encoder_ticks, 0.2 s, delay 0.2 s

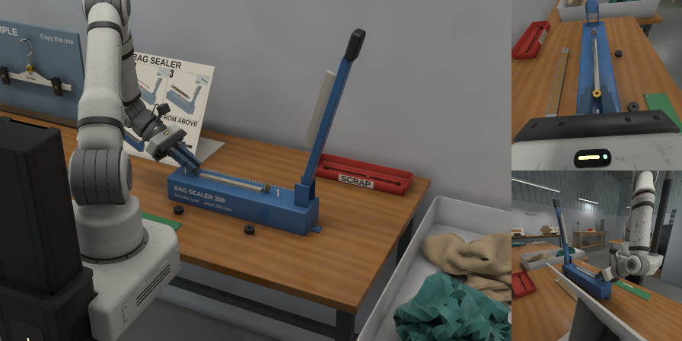R joints -28 44 115 -52 70 -20, 469 31 899, -3 -85 -53, -100 2 1, 14. Torso joints 521. Base. Camera -928 -828 1803, 78 38 -49, 43 -90 -1
1730,2552,3360,1458,2840,1825,14,521,0,0,2048

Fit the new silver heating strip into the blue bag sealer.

1730,2559,3358,1457,2838,1830,8,521,0,0,2048
